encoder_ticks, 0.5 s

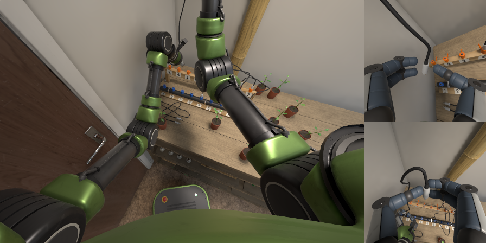R joints -10 74 91 12 -107 100, 768 -147 1483, 77 -35 -53, -29 -94 19, 5, tips 0 -11 128, 12 11 130, -12 12 130. L joints -22 44 88 16 -96 52, 779 -55 1163, 88 -7 -48, -41 -63 -66, 27, tips 0 23 129, 12 -21 131, -12 -21 130. Torso joints 618. Base. Camera 103 -10 1608, 50 -7 -86, -13 -99 0
1934,2894,3080,2181,830,3183,5,0,-11,128,12,11,130,-12,12,130,1796,2552,3044,2230,951,2638,27,0,23,129,12,-21,131,-12,-21,130,618,0,0,2048

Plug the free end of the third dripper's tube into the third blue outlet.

1934,2894,3081,2181,830,3184,0,0,-1,122,12,3,126,-12,4,126,1798,2558,3023,2233,966,2632,27,0,23,130,12,-21,131,-12,-22,131,618,0,0,2048
